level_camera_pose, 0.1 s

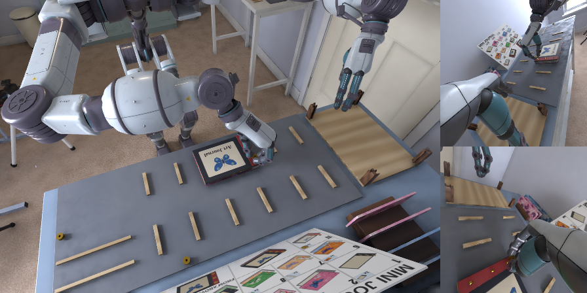R 88 584 409, 0 100 0, 87 1 -49, 7, tips 21 42 154, 34 71 155, 9 68 154. L 376 508 603, 0 100 0, 34 0 94, 119, tips 22 14 152, 30 -130 154, 6 -130 154. Base. Camera 1449, -2 80 60, 100 3 0
R522646352500600500587501451007t500500500i500500500m500500500 L594627401500600500534500594119t500500500i500500500m500500500 B500500500

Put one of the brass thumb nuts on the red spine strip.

R521646353499600500587501451000t501508498i499495498m500496498
